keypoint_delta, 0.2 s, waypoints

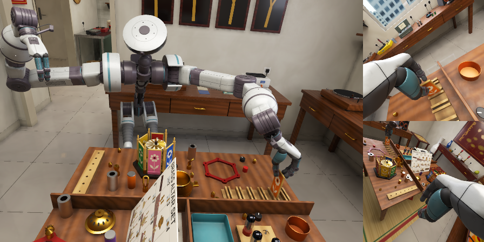R -583 321 998, 0 100 0, 58 0 -81, 24, tips 21 35 153, 30 80 155, 6 81 154. L 463 580 757, 0 100 1, -100 0 -6, 20, tips 21 -38 153, 30 -78 154, 6 -79 154. Base. Camera 1475, 4 44 90, 100 -8 0

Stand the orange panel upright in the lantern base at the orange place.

R501501500497500505503500498t501499500i500500500m500500500 L500505502504499498495499498t500500500i500500500 B500500500
